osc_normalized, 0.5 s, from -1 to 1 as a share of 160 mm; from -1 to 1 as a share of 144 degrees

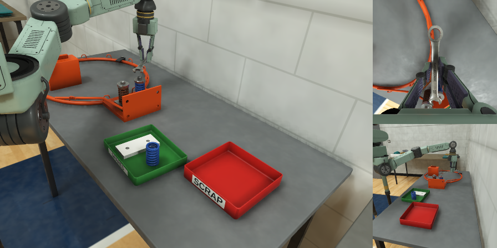R 776 339 148, 0 0 -100, 65 -76 0, 17. Base. Camera 150 -565 536, 59 60 -54, 74 -67 7

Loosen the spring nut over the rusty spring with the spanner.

[-0.411, 0.048, -0.083, 0.002, 0.000, 0.027, 1.00, 0.000, 0.000, 0.000]
